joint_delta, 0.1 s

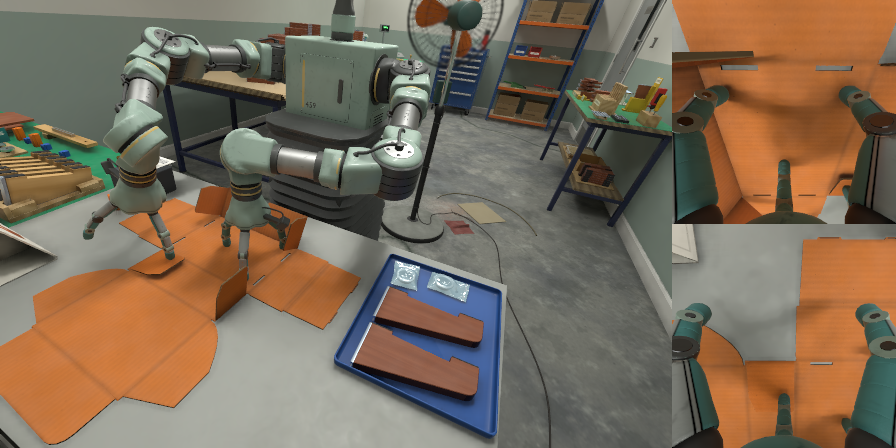R joints 97 8 -123 61 -110 97 50, 608 -153 51, 0 -34 -94, -87 47 -17, 142, tips 0 -90 142, 77 45 142, -79 46 142. L joints 74 21 -83 93 -141 112 65, 499 64 16, 0 0 -100, 86 50 0, 133, tips 0 74 147, 65 -37 146, -64 -37 147. Torso joints 258. Base. Camera 917 475 476, -75 -37 -55, -49 87 8

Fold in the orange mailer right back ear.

R511524523515516490493500t500505503i499499501m503498502 L482501494496492486501499t500500500i499499501m501500501 B500500500
